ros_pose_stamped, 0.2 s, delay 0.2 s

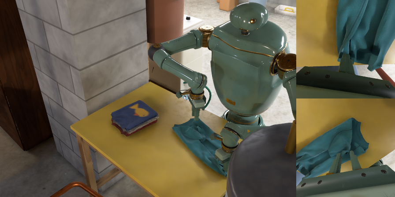R 416 -26 110, -1 0 -100, -48 -88 0, 27. L 519 255 36, -1 0 -100, -98 20 1, 0. Base. Camera 1382 776 1098, -52 -63 -58, -75 66 -3
right_pose: {position: {x: 0.4158, y: -0.0262, z: 0.1105}, orientation: {x: 0.969, y: -0.248, z: -0.003, w: 0.002}}
right_gripper: {position: 0.0266}
left_pose: {position: {x: 0.5194, y: 0.2550, z: 0.0358}, orientation: {x: 0.633, y: -0.774, z: -0.002, w: 0.003}}
left_gripper: {position: 0.0000}
base: {forward: 0.0000, left: 0.0000, turn_left: 0.000}

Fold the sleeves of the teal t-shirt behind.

right_pose: {position: {x: 0.4155, y: -0.0259, z: 0.1102}, orientation: {x: 0.968, y: -0.249, z: -0.003, w: 0.001}}
left_pose: {position: {x: 0.5204, y: 0.2553, z: 0.0342}, orientation: {x: 0.633, y: -0.774, z: -0.002, w: 0.002}}
